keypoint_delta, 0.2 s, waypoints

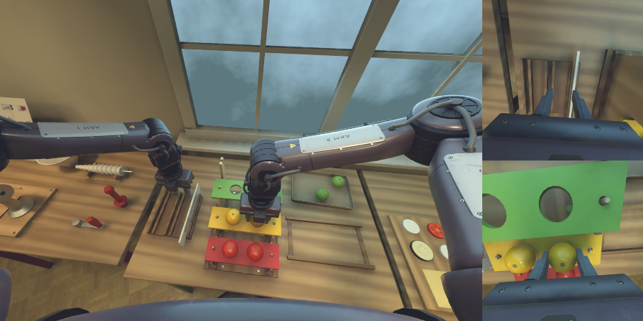R 53 586 243, 0 100 0, 99 0 -11, 48. L -218 610 354, 0 100 0, 99 0 -13, 36. Base. Head 0 50. Camera 730, 0 77 64, 100 0 0

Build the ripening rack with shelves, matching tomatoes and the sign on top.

R501508500505499500496499501 L500500500500500500500500500 B500500500 E500500
